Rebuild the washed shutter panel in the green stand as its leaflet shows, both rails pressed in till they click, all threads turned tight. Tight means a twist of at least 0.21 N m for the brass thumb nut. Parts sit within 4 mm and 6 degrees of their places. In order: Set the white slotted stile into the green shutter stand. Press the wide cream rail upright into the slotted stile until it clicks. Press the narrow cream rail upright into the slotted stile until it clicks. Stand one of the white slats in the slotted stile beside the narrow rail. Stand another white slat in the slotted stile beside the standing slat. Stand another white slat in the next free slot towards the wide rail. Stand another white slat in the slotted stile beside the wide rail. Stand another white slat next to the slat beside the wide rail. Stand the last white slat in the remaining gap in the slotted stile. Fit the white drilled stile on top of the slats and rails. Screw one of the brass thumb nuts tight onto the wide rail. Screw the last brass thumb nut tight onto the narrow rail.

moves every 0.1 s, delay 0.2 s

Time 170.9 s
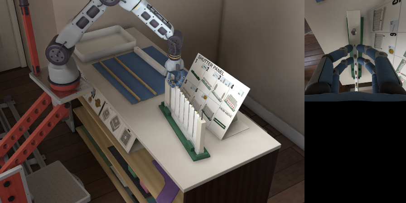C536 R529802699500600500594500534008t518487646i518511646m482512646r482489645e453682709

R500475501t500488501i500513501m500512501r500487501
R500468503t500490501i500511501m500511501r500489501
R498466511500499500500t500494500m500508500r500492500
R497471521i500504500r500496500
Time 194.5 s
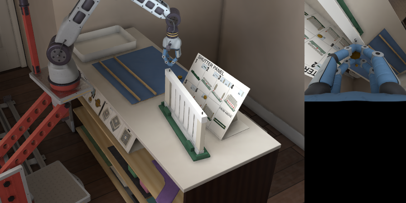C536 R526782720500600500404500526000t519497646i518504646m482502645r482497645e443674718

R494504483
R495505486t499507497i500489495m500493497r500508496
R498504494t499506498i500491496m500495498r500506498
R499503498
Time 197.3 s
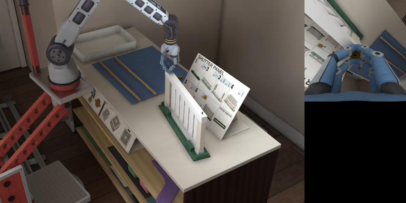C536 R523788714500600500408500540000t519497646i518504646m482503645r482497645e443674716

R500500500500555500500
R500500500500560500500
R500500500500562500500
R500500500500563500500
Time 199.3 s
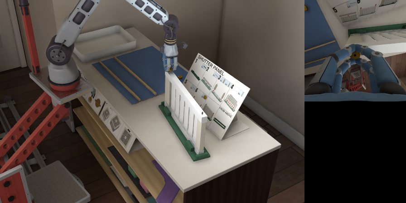C536 R523788713500600500516500401000t519496646i518504647m482503645r482497646e444675716

R500500500500564500500
R500500500499563500500
R499500500500563500500
R500500500500559500500
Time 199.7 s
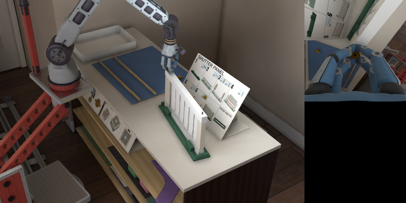C536 R523788714500600500435500424000t519496646i518504647m482503645r482497646e444675716

R500499500500539500500
R501500500500517501500
hold
R500500499500500500500t499506497i500492496m500494497r500506497
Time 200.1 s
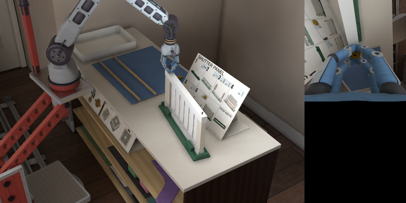C536 R523788714500600500402500481000t519496646i518504647m482503645r482497646e443674716

hold
hold
Ri500490495m500493496
Rt499504497i500493496m500495497r500505497
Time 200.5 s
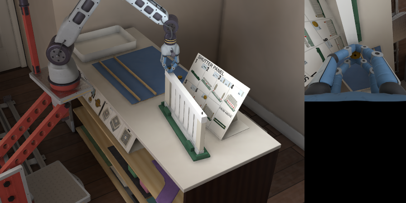C536 R523788714500600500402500481000t519496646i518504646m482503645r482497646e444675716

R500500500500498500500t499497499i500501498m500503499r500497499
R500499500500495500500t499489500i500511500m500512501r500488501
R500498500500490500500t499487501i500514501m500514502r500486502
R500496499501482500500t499487501i500514501m500514502r500486501
R500495500501471500500t500494501i500507501m500507501
R500493500500459500500t500499500i500502500m500502500r500497500
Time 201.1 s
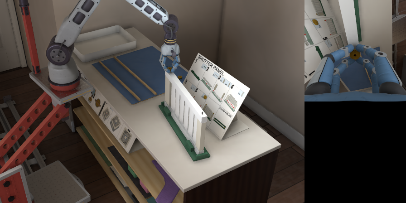C536 R523788713500600500403500475009t518487646i518512646m482512646r482488646e443674716

R500492500500448500500
R500493500500442500500r500501500
R501495500500440500500
R500498500500439500500
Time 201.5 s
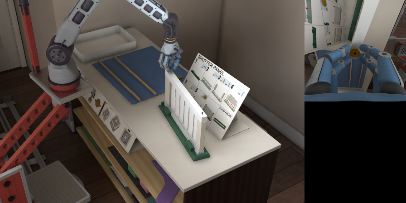C536 R523786713500600500429500430021t518481647i518519647m482519647r482481647e442674716

R500499500501439500500
R500499500501439501500
R500499500500440500500
R500500500500440500500
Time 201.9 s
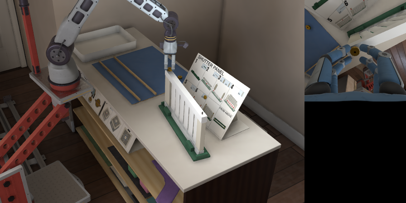C536 R523784713500600500505500400020t518482647i518518647m482518647r482481646e442673716

R500500500500439500500
R501501500500439500500
R500500500500439500500
R500500500501439500500
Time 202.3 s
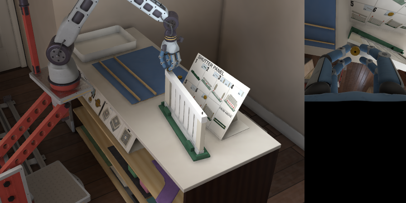C536 R523784713500600500577500436020t518482647i518518647m482518647r482481646e442673716

R500500500501439501500
R500500500500440500500
R500500500500440500500
R499500500500439500500
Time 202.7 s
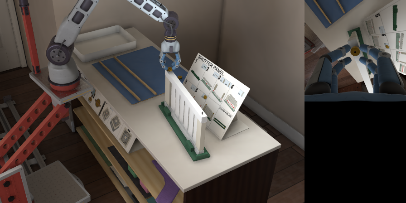C536 R523784713500600500599500515020t518482647i518518647m482518647r482481646e442673716

R500500500500439500500
R500500500500439500500
R500500500500439500500
R500501500500439501500
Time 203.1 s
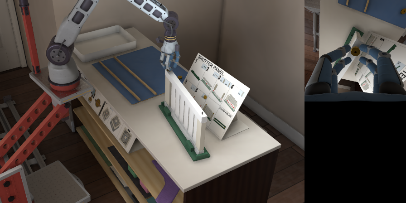C536 R523784713500600500555500584020t518482647i518518647m482518647r482481646e442673716

R500502500500439500500
R500505500501440500500
R500508500501440500500
R500509500500439500500
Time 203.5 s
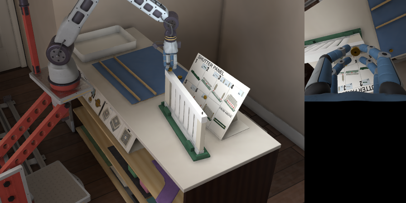C536 R523784713500600500474500597020t518482647i518518647m482518647r482481646e442673716

R500507500500439500500
R499503500500452500500
R500502500500474500500
hold
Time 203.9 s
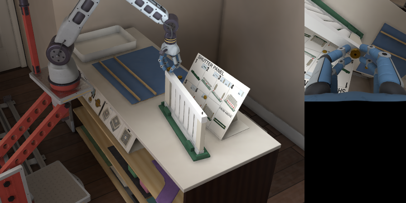C536 R523787713500600500411500545020t518482647i518518647m482518647r482481646e443674716

hold
hold
R500499500500501500500t500502500i500498500m500498500r500501500
R500499500500503500500t500505500i500495500m500495500r500505500
R501500500500508500500t500505500m500495500
